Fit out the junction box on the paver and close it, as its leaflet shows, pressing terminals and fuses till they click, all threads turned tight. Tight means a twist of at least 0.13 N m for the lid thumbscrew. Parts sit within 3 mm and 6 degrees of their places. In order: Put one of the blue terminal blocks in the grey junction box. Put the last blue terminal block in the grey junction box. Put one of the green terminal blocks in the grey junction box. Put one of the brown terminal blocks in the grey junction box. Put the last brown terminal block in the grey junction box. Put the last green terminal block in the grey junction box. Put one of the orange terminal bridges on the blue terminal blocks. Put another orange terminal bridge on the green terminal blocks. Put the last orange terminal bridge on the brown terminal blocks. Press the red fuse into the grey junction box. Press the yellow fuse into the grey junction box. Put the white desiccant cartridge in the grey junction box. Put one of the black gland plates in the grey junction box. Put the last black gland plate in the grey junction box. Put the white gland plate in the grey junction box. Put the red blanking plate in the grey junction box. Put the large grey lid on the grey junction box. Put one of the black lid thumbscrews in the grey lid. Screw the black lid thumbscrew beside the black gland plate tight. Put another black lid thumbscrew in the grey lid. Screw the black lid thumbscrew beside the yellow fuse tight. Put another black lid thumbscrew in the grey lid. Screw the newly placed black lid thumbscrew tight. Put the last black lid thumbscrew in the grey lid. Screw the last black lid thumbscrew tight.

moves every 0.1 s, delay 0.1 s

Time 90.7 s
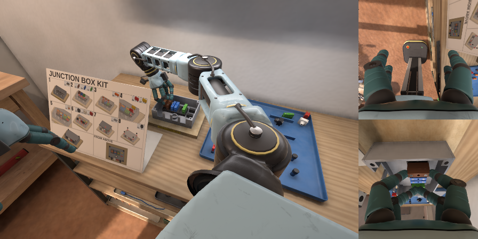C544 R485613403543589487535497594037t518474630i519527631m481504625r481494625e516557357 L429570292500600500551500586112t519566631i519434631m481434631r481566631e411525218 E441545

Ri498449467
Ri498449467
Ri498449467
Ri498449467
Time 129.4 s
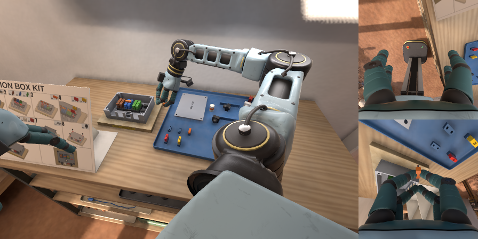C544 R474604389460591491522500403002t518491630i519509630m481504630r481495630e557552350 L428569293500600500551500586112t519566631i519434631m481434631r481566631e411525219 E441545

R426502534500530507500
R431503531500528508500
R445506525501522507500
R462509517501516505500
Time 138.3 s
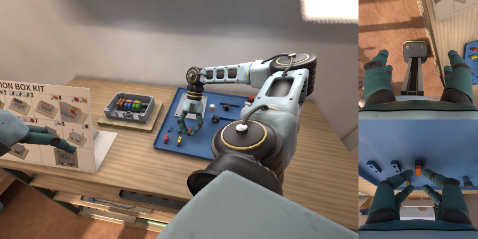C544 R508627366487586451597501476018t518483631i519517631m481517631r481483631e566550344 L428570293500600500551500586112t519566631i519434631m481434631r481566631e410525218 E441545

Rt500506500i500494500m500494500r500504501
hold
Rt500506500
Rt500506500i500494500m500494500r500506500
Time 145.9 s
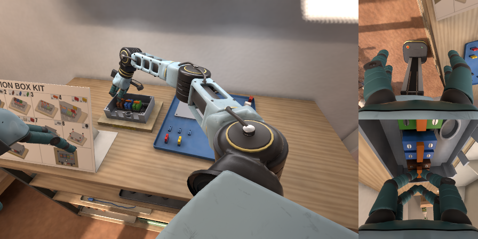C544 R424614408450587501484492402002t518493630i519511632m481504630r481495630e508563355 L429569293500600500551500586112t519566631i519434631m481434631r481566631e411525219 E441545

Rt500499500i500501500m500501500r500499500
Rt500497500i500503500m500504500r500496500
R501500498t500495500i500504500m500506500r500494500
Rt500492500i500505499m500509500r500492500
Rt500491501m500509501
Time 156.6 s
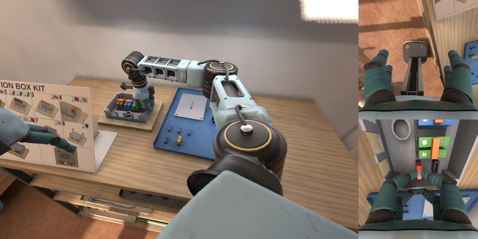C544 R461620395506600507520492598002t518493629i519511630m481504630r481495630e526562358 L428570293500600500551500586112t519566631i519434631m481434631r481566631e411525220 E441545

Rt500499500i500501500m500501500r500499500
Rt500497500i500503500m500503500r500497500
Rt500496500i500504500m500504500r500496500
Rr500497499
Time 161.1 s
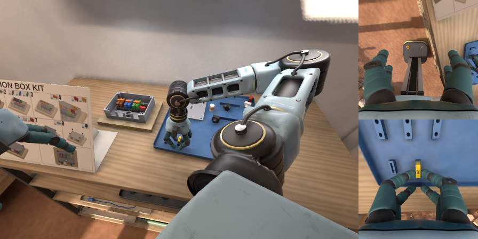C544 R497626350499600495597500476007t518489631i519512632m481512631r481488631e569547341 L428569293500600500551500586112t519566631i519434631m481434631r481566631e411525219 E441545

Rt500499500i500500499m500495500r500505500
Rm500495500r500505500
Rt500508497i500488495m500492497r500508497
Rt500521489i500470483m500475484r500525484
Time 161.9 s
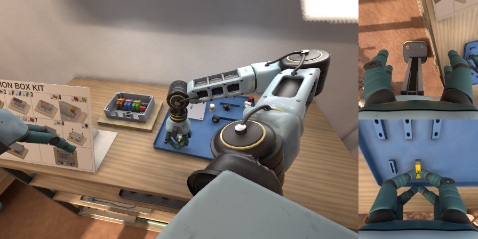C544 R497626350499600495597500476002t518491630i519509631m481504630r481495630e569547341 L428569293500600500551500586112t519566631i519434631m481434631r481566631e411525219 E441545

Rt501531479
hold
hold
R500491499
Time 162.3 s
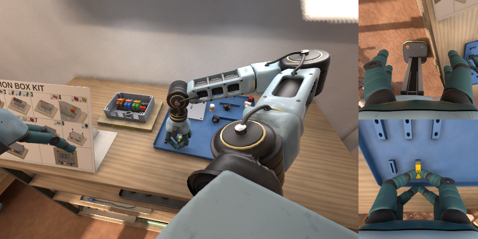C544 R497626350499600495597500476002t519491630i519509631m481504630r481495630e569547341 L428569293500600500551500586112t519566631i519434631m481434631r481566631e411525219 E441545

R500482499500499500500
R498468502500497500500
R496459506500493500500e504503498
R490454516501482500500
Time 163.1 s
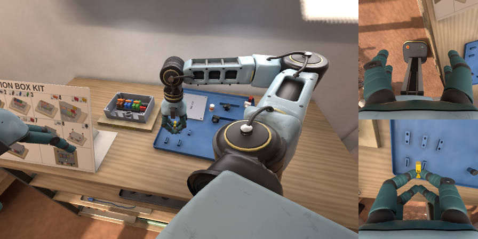C544 R492609357500600496600500502002t519491630i519509631m481504630r481495630e567549343 L428569293500600500551500586112t519566631i519434631m481434631r481566631e410525219 E441545

R466489554501451500500
R465495556501451500500
R464497557501451500500
R463499558501451500500
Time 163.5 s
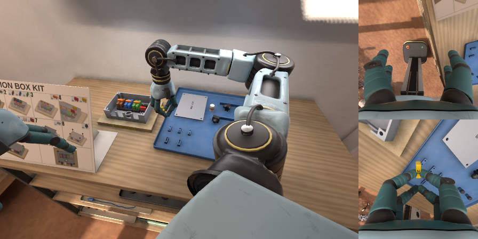C544 R482604374502600496586500550002t519491630i519509631m481504630r481495630e554553351 L428569293500600500551500586112t519566631i519434631m481434631r481566631e411525219 E441545

R462500559501452500500
R463504558501453500500
R466508554501455499500e435504508
R473514541502464499500e448504503
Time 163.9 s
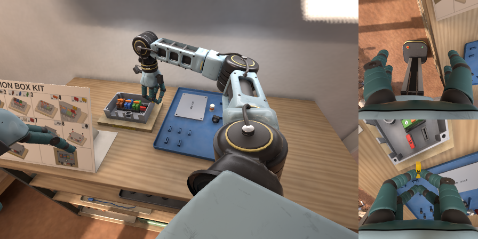C544 R470604394504600496546502589002t519491630i519509631m481504630r481495630e531558357 L429569292500600500551500586112t519566631i519434631m481434631r481566631e411525218 E441545

R482517527502474499500e462502501
R491515515e479504499
R497511506502493500500
R499506502
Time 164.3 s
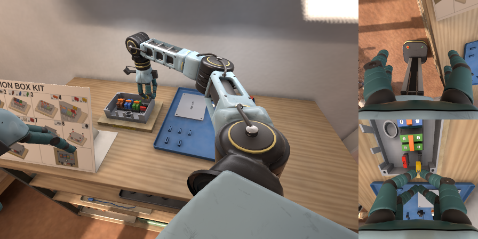C544 R464609403506600497521501598002t519491630i519509631m481504630r481495630e522558357 L429570292500600500551500586112t519566631i519434631m481434631r481566631e411525218 E441545

hold
hold
hold
hold
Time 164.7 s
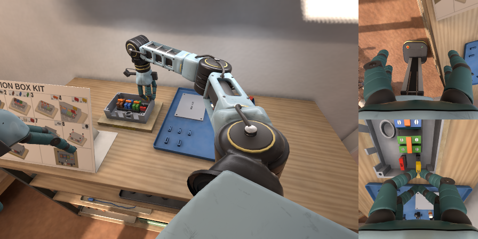C544 R464611404505600499519500598002t519491630i519509631m481504630r481495630e522559357 L429570292500600500551500586112t519566631i519434631m481434631r481566631e411525218 E441545

hold
R500503498502499500500
R500507498504498499500t499531479i501456462
R500513498504498499500i501456462
R500516498i501456462
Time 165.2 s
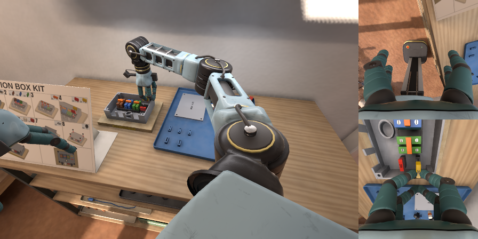C544 R463612404506600501518498598002t518491630i519509631m481504630r481495630e522559357 L429570292500600500551500586112t519566631i519434631m481434631r481566631e411525218 E441545

R500516498i501456462
R500513498i501456462
R500508498i501456462
Ri501455461
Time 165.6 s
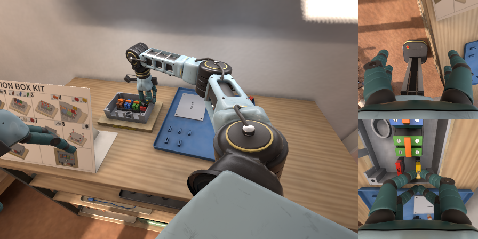C544 R463617404506600503517496598002t518492630i519509631m481504630r481495630e522561357 L429570292500600500551500586112t519566631i519434631m481434631r481566631e411525219 E441545

Ri501455461
Ri501455461
hold
hold
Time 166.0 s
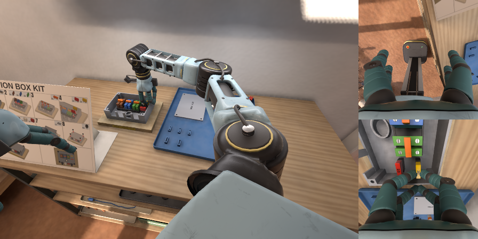C544 R463617404506600503517496598002t518492630i519509631m481504630r481495630e522561357 L429570293500600500551500586112t519566631i519434631m481434631r481566631e411525219 E441545

R501504498
R501507498
R501510498
R500511498
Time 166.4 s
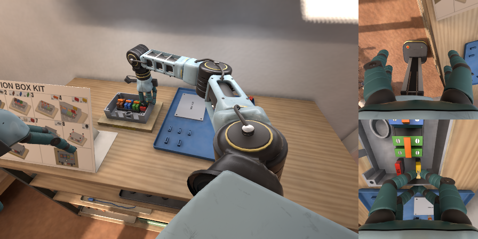C544 R463618404506600503517496598001t518492630i519509631m481504630r481495630e522561358 L429570293500600500551500586112t519566631i519434631m481434631r481566631e411525219 E441545

R500510499
R500509499
hold
hold
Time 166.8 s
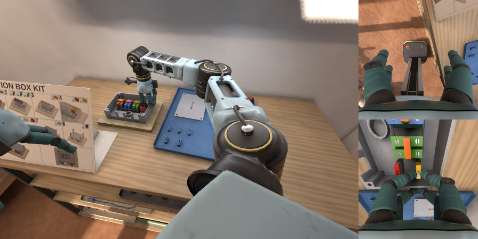C544 R463620404505600503517496598001t518492630i519509631m481504630r481495630e522562358 L428570293500600500551500586112t519566631i519434631m481434631r481566631e411525219 E441545

R501502498
R501499498t500524486i501463474m500468476r500532475
Rt500509496i500486493m500488493r500512493
Rt500499500i500501500m500501500r500499500
R500499498t500497500i500503500m500503500r500497500
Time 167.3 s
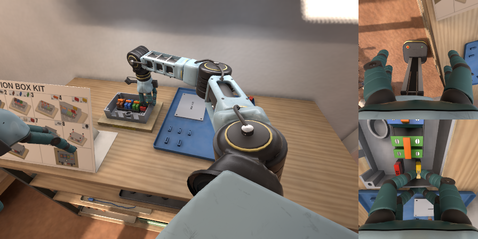C544 R463619404506600503517496598004t518491630i519511631m481506630r481494630e523562357 L429570293500600500551500586112t519566631i519434631m481434631r481566631e411525219 E441545

Rt500495500i500504500m500504500r500496500
hold
Rt500498500
Rm500504500r500495500
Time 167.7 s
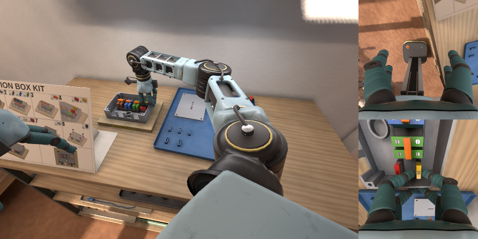C544 R463619403506600503517496598012t518486630i519514631m481509630r481491630e522562357 L429570292500600500551500586112t519566631i519434631m481434631r481566631e411525218 E441545

R501497498t500500501m500505501
R501491499t500499501r500495501
R502483499500501500500t501494501i500506500m500509501r500492501
R508476498500506502500t501490500i500510500m500512501r500489501
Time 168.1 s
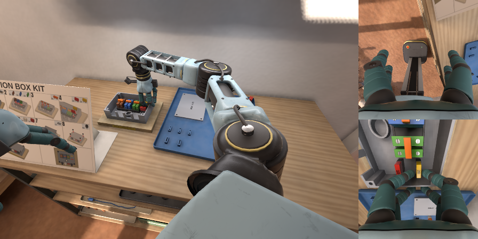C544 R463618403506600503517496598013t518486631i519515631m481513631r481486631e522562357 L429570292500600500551500586112t519566631i519434631m481434631r481566631e411525218 E441545

R516472497500514504500m500510500r500490500
R528477495499525506500t500494500
R540483494498535508500
R545491494496542510500
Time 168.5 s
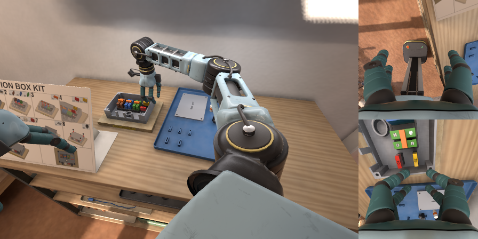C544 R470611403501600502537498593032t519476631i519524631m481524631r481476631e532559357 L429570292500600500551500586112t519566631i519434631m481434631r481566631e411525218 E441545

R548495494495545511500
R547498495493547510500
R547498495492547510500
R546498496490547510500
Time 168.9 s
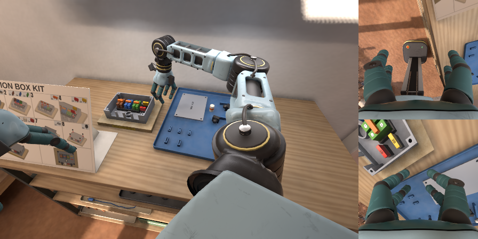C544 R482610402491600499571507570033t519476631i519525631m481524631r481475631e544556355 L429570292500600500551500586112t519566631i519434631m481434631r481566631e411525218 E441545

R546498496489547509500
R546498497488546509500
R546497499487546508500e534491480
R546497500485546508500e528491481
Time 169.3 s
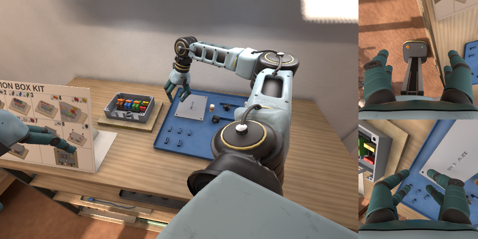C544 R495609401480598495594521526033t519476631i519525631m481524631r481475631e558552349 L428570292500600500551500586112t519566631i519434631m481434631r481566631e410525218 E441545

R546497501484545508500e525493482
R546497502482545507500
R546496502481544507500
R547497503480543506500
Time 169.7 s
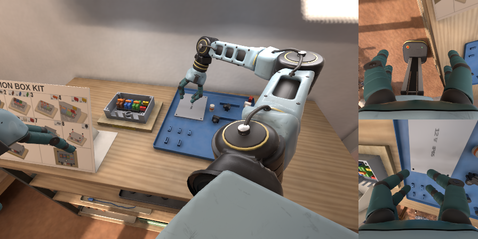C544 R509608402468594491592529475033t519476631i519525631m481524631r481475631e567549343 L428570293500600500551500586112t519566631i519434631m481434631r481566631e410525218 E441545

R547498504479543505500
R548500506478542505500
R547504506477542505500
R544511506476540504500
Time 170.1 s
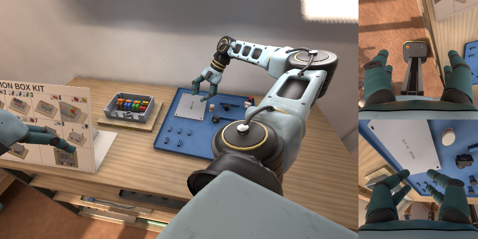C544 R525608404456589486565521427033t519476631i519525631m481524631r481475631e571547339 L428570293500600500551500586112t519566631i519434631m481434631r481566631e410525219 E441545

R538518506477537504500
R528521505481530502500
R517520504486522501500
R509515502491513500500
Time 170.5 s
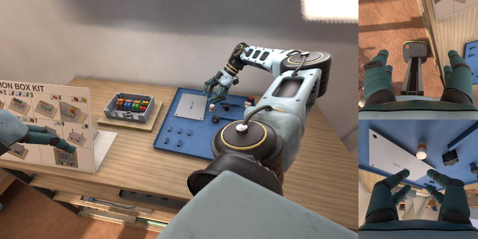C544 R534614406448584484534504406033t519476631i519525631m481524631r481475631e570548340 L428570292500600500551500586112t519566631i519434631m481434631r481566631e410525218 E441545

R504510500
hold
R501502498500501500500
hold
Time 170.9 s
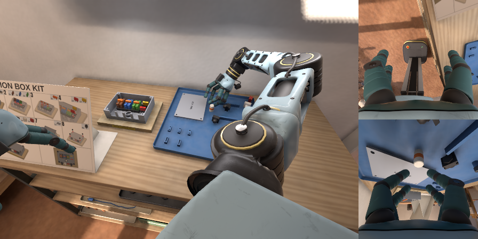C544 R535617406447583483529499404033t519476631i519525631m481524631r481475631e568549342 L428570292500600500551500586112t519566631i519434631m481434631r481566631e410525218 E441545

hold
hold
R500507498
R500514498501501500500
R500518498
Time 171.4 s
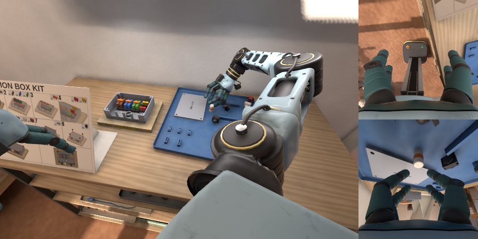C544 R535617406447583484529500404033t519476631i519525631m481524631r481475631e569549342 L428570292500600500551500586112t519566631i519434631m481434631r481566631e410525218 E441545

R500516498
R501511498
hold
hold
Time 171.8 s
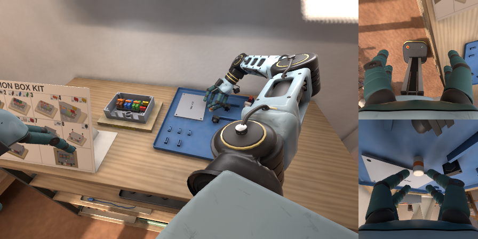C544 R535623406446583485528500404033t519476631i519525631m481524631r481475631e568550342 L428570292500600500551500586112t519566631i519434631m481434631r481566631e410525218 E441545

Rt500507500i500493500m500494500r500506500
Rt500504499i500494499m500496499r500504499
Rt500514495i500478492m500479493r500521493
Rt500505500i500494500m500496500r500504500
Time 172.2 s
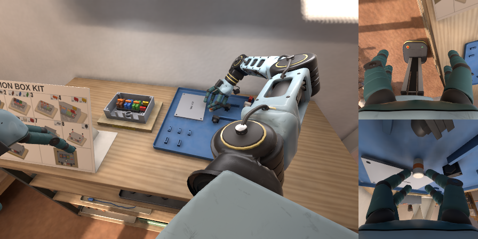C544 R535623406446583485528500404025t519480631i519521631m481521631r481478631e568550342 L428570292500600500551500586112t519566631i519434631m481434631r481566631e410525218 E441545

Rt500500501i500500501m500498501r500502501
Rt500497501i500503501m500502503r500498503
Rt500510496i500483493m500487495r500513495
Rt500523488i500466480m500468481r500532481
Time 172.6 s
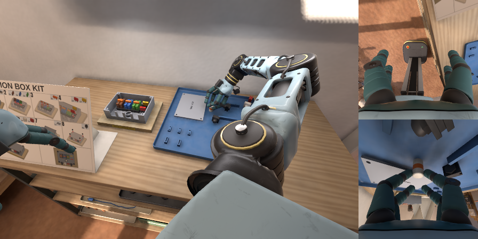C544 R535623406446583485528500404020t519481631i519518631m481515630r481485630e568550342 L428570292500600500551500586112t519566631i519434631m481434631r481566631e410525218 E441545

Rt500532481i500455466m500459467r500541467
Rt500530483i500457468m500468474r500532474
hold
hold
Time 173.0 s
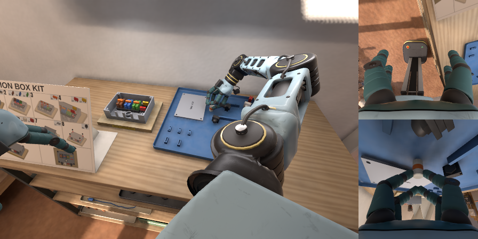C544 R535623406446583485528500404014t519485629i519515630m481504626r481495626e568550342 L428570292500600500551500586112t519566631i519434631m481434631r481566631e410525218 E441545

R500491499i500457467
R499482499e504500497
R497469498500501500500
R492460497500503500500
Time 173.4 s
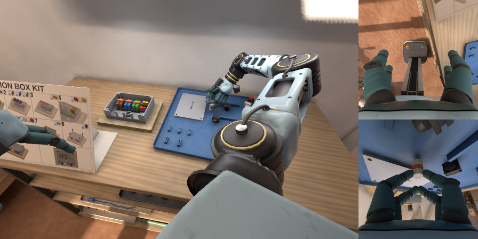C544 R535621406447583485528500404014t519485629i519515630m481504626r481495626e568550342 L428570292500600500551500586112t519566631i519434631m481434631r481566631e410525218 E441545

R476453496499510497500
R458451494499518494500
R440458493499525493500
R429469491499528493500
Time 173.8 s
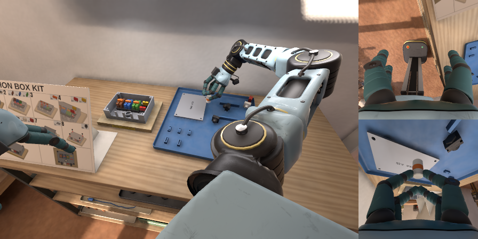C544 R525606405449586492513499401014t519485629i519515630m481504626r481495626e573544337 L428569292500600500551500586112t519566631i519434631m481434631r481566631e410525218 E441545

R422481490500530494500e496490502
R418490490500531495500
R417495489501531497500
R417497489502531499500
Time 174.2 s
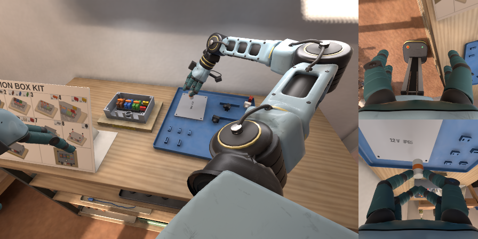C544 R501602403456590507481499402014t519485629i519515630m481504626r481495626e571541338 L428569293500600500551500586112t519566631i519434631m481434631r481566631e410525219 E441545

R418498488502532500500
R418498488503532501500
R418499488503532502500
R418499488504531503500
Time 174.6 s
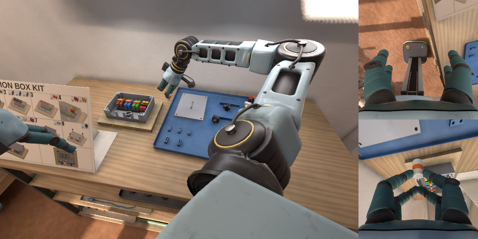C544 R476601400462590523450501413014t519485629i519515630m481504626r481495626e562546347 L428569293500600500551500586112t519566631i519434631m481434631r481566631e411525219 E441545

R419499489505532505500
R420499489506532506500e431551526
R423500488506531507500
R428503488506529507500
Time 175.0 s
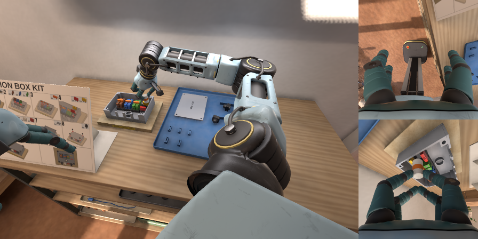C544 R452602398468587538425502434014t519485629i519515630m481504626r481495626e543561355 L429569292500600500551500586112t519566631i519434631m481434631r481566631e411525218 E441545

R444509489506522506500
R462514492504515504500
R481515495503509502500
R492511497
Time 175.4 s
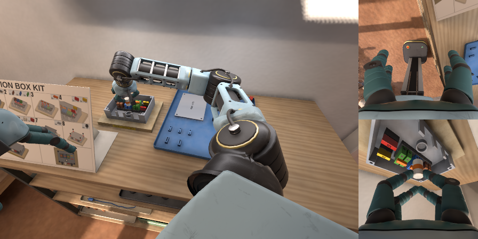C544 R438605396473584548413500450014t519485629i519515630m481504626r481495626e528569356 L429570293500600500551500586112t519566631i519434631m481434631r481566631e411525219 E441545

R498506498
hold
hold
hold
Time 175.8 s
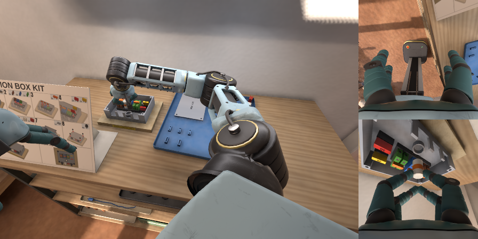C544 R437607395473583549412500452014t519485629i519515630m481504626r481495626e527570356 L429569293500600500551500586112t519566631i519434631m481434631r481566631e411525219 E441545

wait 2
R501505498500499502500t500528485i500457466
R501511497500499503500
R501517497500499503500
R501519497500499503500
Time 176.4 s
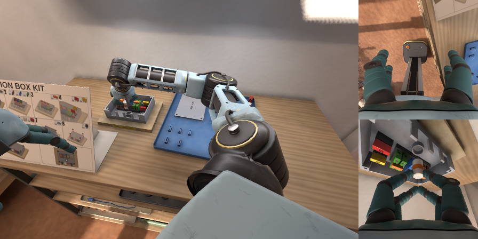C544 R437608395472583549413499451014t519485629i519515630m481504626r481495626e528570356 L429570293500600500551500586112t519566631i519434631m481434631r481566631e411525219 E441545

R501519497
R501517498
R500514498
R500512498
